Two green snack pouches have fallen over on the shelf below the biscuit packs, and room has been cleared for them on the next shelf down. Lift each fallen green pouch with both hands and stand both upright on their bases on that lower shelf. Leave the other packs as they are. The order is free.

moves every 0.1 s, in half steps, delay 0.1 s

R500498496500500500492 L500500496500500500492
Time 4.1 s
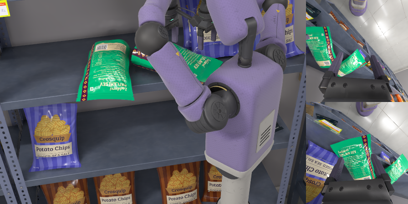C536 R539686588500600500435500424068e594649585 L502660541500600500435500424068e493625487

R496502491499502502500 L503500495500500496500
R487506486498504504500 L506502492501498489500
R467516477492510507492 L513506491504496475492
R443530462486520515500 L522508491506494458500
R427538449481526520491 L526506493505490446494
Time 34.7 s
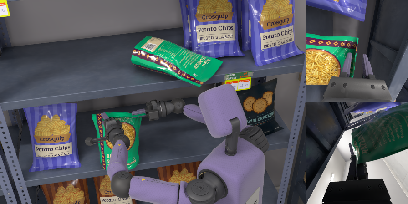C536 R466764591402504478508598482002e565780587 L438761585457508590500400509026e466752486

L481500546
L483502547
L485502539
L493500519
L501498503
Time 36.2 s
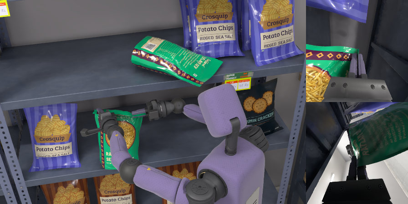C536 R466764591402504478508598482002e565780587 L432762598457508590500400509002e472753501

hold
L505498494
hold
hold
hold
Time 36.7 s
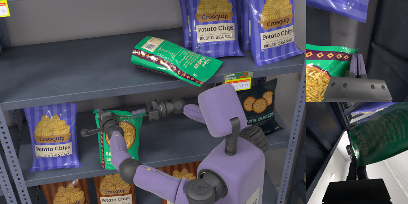C536 R466764591402504478508598482002e565780587 L433762597457508590500400509001e472753501

hold
hold
hold
hold
hold
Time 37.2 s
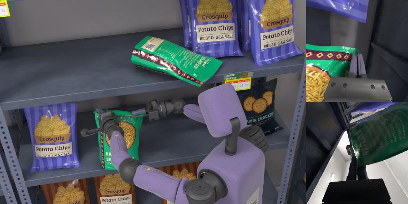C536 R466764591402504478508598482002e565780587 L433762598457508590500400509002e472753501

hold
hold
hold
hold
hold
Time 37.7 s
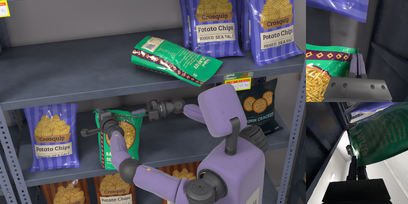C536 R466764591402504478508598482002e565780587 L433762598457508590500400509001e472753501

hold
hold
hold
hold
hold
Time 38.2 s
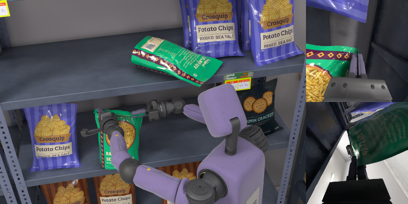C536 R466764591402504478508598482002e565780587 L433762598457508590500400509002e472753501

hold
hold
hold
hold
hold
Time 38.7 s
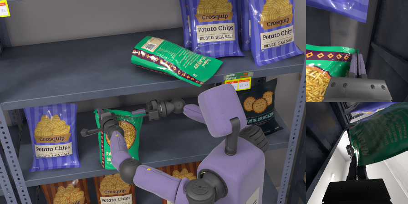C536 R466764591402504478508598482002e565780587 L433762598457508590500400509002e472753501

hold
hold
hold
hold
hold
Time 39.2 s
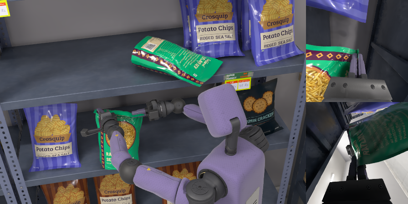C536 R466764591402504478508598482002e565780587 L433762598457508590500400509002e472753501

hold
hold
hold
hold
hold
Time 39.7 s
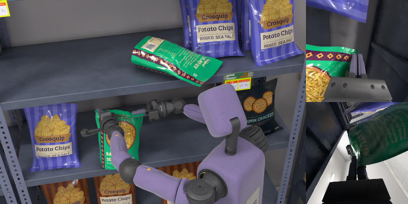C536 R466764591402504478508598482002e565780587 L433762598457508590500400509002e472753501

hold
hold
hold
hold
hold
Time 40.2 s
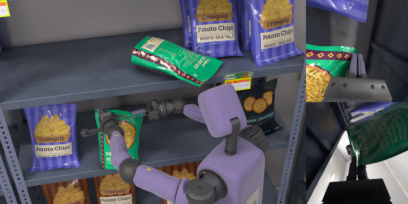C536 R466764591402504478508598482002e565780587 L433762598457508590500400509002e472753501

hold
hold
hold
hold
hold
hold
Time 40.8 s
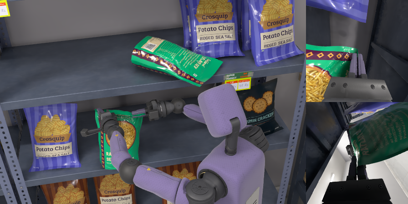C536 R466764591402504478508598482002e565780587 L433762598457508590500400509002e472753501

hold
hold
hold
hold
R502480496 L503486495
